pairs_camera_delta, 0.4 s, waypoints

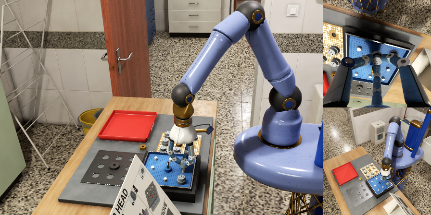R 76 182 1186, 4 88 48, -44 44 -78, 19, tips 0 -18 146, 15 9 146, -14 8 146. Base. Camera 841, -5 -88 -48

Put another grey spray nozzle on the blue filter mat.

position x=+1 y=+21 z=+9 rotation rx=-0.2 ry=+0.2 rz=-0.4 grip=-14 thumb thumb_x=+0 thumb_y=+8 thumb_z=-4 index index_x=-12 index_y=-6 index_z=-6 middle middle_x=+10 middle_y=-6 middle_z=-5 | base forward=+0 left=+0 turn_left=+0.0
